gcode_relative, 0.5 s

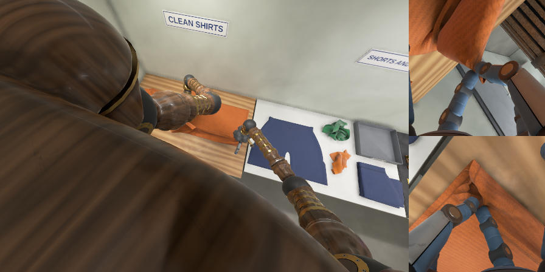R 527 23 870, 0 0 -100, -37 93 0, 0, tips 0 -9 182, 116 0 177, 0 9 182, -115 0 177. L 367 466 972, -72 -28 -64, 37 -93 0, 0, tips 0 10 179, 129 0 171, 0 -10 181, -116 0 177. Base. Head 38 70. Camera 81 35 1937, 26 20 -94, 61 -79 0

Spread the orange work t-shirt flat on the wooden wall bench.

T1 G91 G1 X6.3 Y2.5 Z-3.4
T2 G91 G1 X15.9 Y6.9 Z-6.0 A-0.2 B-0.5 C0.0 S0.2
